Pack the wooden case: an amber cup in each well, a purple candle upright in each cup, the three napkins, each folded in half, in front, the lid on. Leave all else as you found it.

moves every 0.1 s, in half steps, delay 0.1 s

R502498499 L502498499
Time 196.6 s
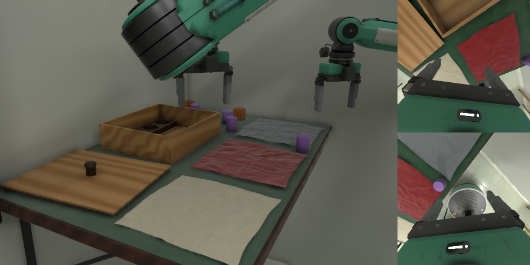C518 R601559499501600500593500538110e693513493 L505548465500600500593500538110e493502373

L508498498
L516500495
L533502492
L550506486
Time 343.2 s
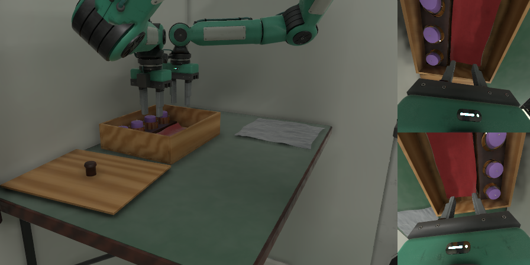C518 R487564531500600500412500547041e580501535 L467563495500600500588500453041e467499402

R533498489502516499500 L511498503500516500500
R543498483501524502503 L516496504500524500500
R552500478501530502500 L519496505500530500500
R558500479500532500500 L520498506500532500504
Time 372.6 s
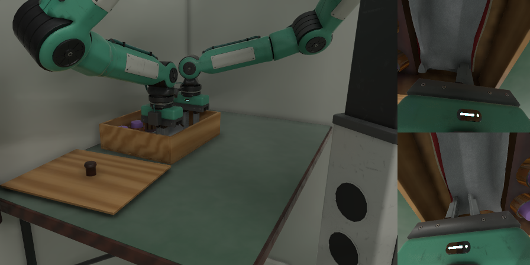C518 R496588526501600500411501546024e584506517 L475587485500600500589500454000e442503403

L501500497
hold
L502498499
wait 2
L502494499
R502496499 L502490499
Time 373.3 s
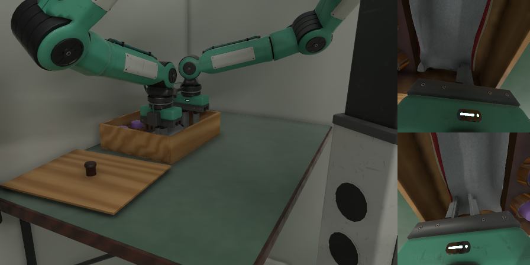C518 R496588526501600500411501546024e584506517 L475587484500600500589500454000e441503403

R502486499 L502480499
R504474500 L503470501
R504458500e510488520 L503454501
R504444500 L503444501
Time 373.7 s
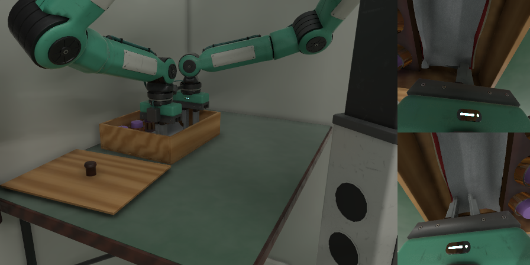C518 R496585526501600500411501546024e585505519 L475582484500600500589500454000e440501402

R502430499 L504436502
R502426499 L504434502
R502430499 L503436501
R502434499 L503442501
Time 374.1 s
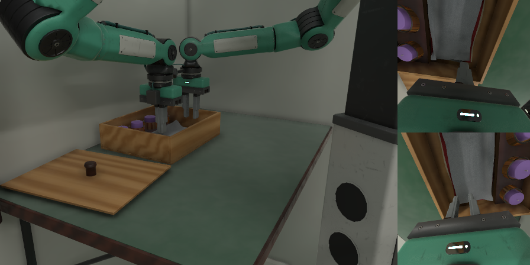C518 R496571526501600500411501546024e588502524 L475569485500600500589500454000e436498402

R503452498 L503456501
R503468498 L503472501
L503486501
R503494501
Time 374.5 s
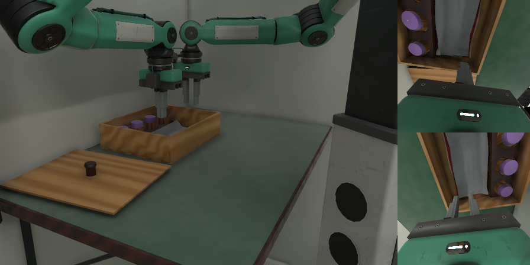C518 R496562526501600500411501546024e588501526 L475561485500600500589500454000e435496402

hold
hold
R505496497499502503500 L501498495500496500500
R509496495499504503500 L498498492500490500510
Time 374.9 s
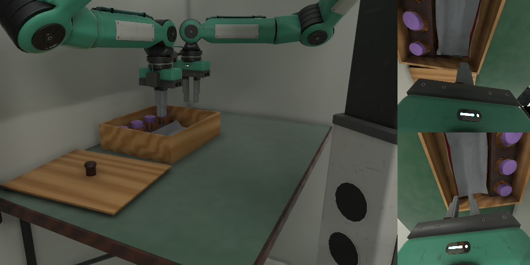C518 R496561526500600499411500546024e589501526 L475561485500600500589500455000e435496402

R514492492497508502500 L493498485500484500507
R519490486495512503500 L489500478500476500500
R524488485494514506500 L485500472500470500506
R527488483494516509500 L483498468498468501510
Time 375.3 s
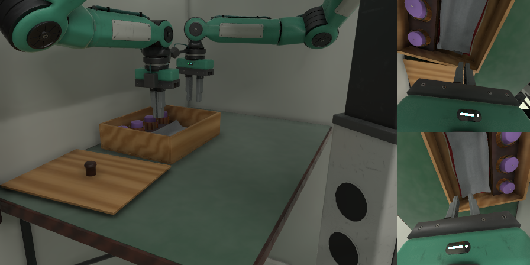C518 R499560524497600497415500553024e594503526 L472561481501600500595499470010e434495397

R527486483491518508500 L483498468498466501500
R527486483492516507500 L483500468501466502505
R526486484492516507500 L481500469501466502500
R526488482492516507500 L480500468500466500505
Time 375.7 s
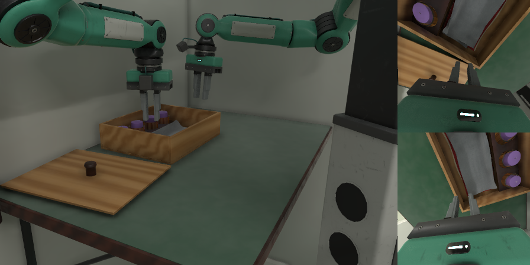C518 R505557520491599492423498564024e602507525 L468561474500600500600500495019e433492389

R527486483492516507500 L483498468500466500500
R527486483492518507500 L483498468500464500504
R527486483492518507500 L483500468500466500500
R526486482492516507500 L481500469498466501505e493480474
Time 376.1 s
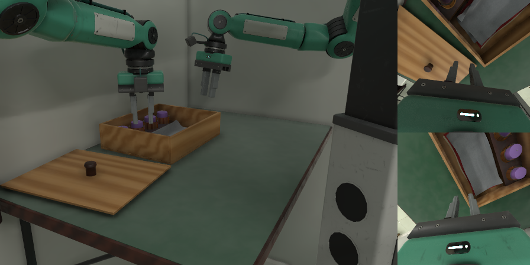C518 R510554517485598488432498573024e611510522 L464561467500600500598500521028e433488382

R527486483492516507500 L483500468498466501500e493478476
R527486483492516507500 L481500469500466500505
R528486485494518509500 L480502470500466500500
R527486483494518509500 L475504471501466502504
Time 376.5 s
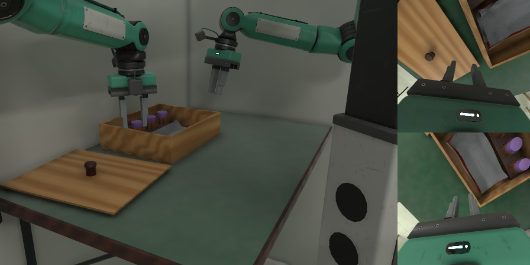C518 R515551514477596485442499581024e619513519 L459562461501600500589500545038e431483376

R527488483494518509500 L472506473501466502500
R526488484495518510500 L467508473498466501505
R528488485496518512500 L467508476500466500500
R528488485496520512500 L468510475500466500504
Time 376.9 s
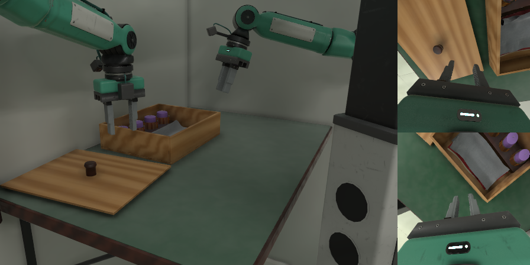C518 R521549510468594485454498589024e629516515 L452564455500600500575500566047e431478370

R530488484495520510500 L467510473500466500500
R529488482495518510500 L467510473500464500504
R527486483496518512500 L466508474498464501500
R528488485496518512500 L467510476498466501504
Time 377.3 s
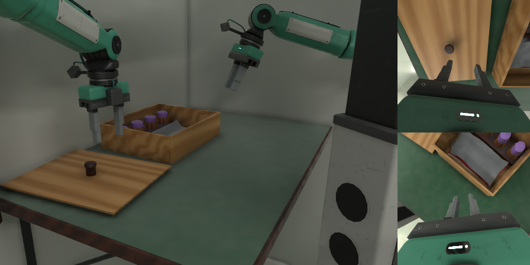C518 R526546507459590487467499594024e639518509 L445566450501600500555500583055e430474366

R527488486495518510500 L469512477501470502500
R523490488495514508500 L472514477501474502500
R516492492499510505500 L479518480500480500500
R510496494499506503500 L483520484500488500500
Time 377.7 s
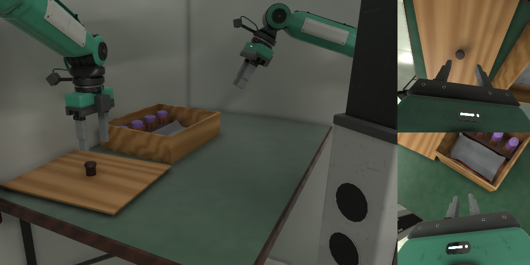C518 R531544505452587489477500597024e647518504 L439570445500600500538500593059e430471363

R507498496499504503500 L490516492
L497512495
hold
hold
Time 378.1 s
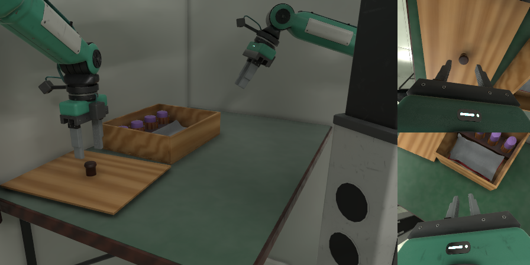C518 R532544505451587490479500598024e648518503 L437573444500600500536500593059e431472363

L502498499
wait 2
L502502499
R502498499 L502510499500500500494
L501522502
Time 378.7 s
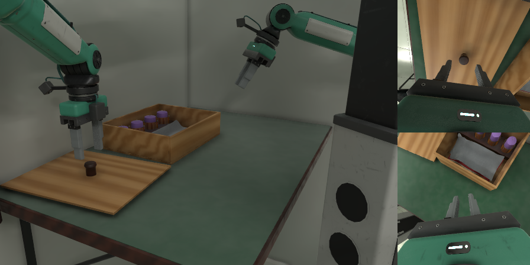C518 R532544505451587490479500598024e648518503 L437574444500600500536500593056e431473363

L499530503500500500495
L501532502
L500532500500500500495
L502530499
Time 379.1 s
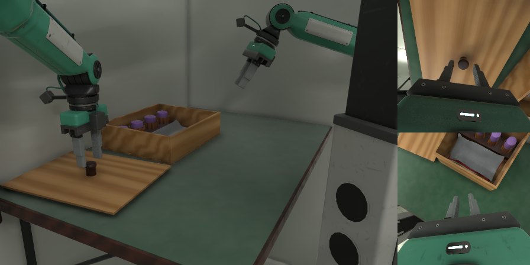C518 R531544505451587490479500598024e648519503 L436580444501600500536500593043e434479364

L502524499
L502516499
L503510501
hold
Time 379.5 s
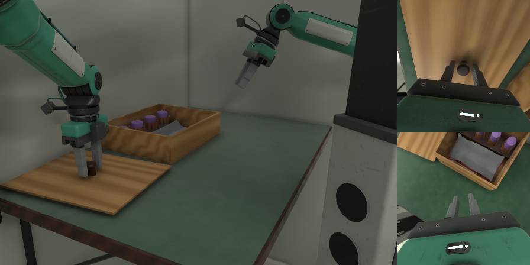C518 R531544505451587490479500598024e648519503 L436586444501600500536500593043e436482365

hold
hold
L502498499501500502460
L502498499501500502460
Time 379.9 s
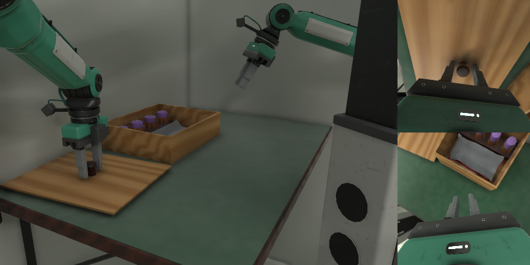C518 R531544505451587490479500598024e648519503 L436586444501600500536500593041e436482365

L502498499500500500469
hold
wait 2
L502494499
L503490498
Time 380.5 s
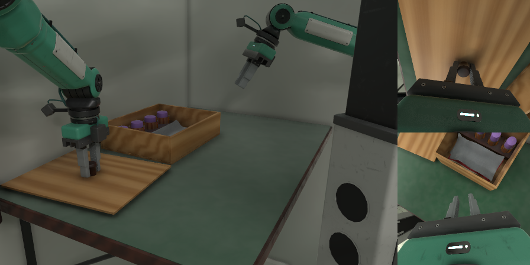C518 R531544505451587490479500598024e648519503 L436586444501600500536500593029e436482365

L506482499
L508472498
L509462495
L515450493500498500500
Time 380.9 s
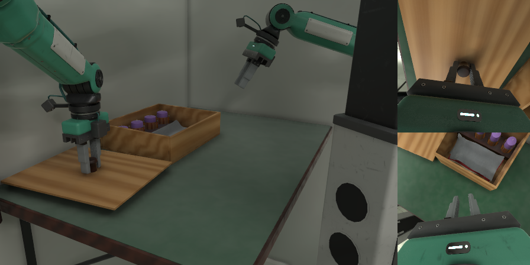C518 R531544505451587490479500598024e648518503 L437582444500600500536500593029e434479364

L518442491
L523440491500498500500
L526438489500496500500
L529440490500494500500
